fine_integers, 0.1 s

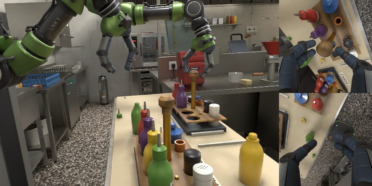R 416 -222 1183, 0 0 -100, -88 -47 0, 38, tips 0 -28 145, 12 27 147, -12 26 146. L 720 -39 1124, -22 17 -96, 77 -57 -28, 43, tips 0 31 145, 12 -29 147, -12 -29 147. Base. Camera 415 -814 1238, 9 97 -23, 99 -11 -5
41551,-22183,118343,-26950,16133,5,3762,0,-2804,14542,1151,2689,14672,-1152,2647,14642,71985,-3854,112383,-25770,-12921,1775,4294,0,3059,14518,1151,-2940,14682,-1152,-2949,14665,0,0,0

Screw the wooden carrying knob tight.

41559,-22187,118340,-26953,16135,3,3759,0,-2797,14546,1151,2674,14675,-1152,2677,14721,71986,-3899,112389,-25634,-13165,1787,4264,0,2989,14519,1151,-2952,14676,-1152,-2959,14659,8,-1,-1
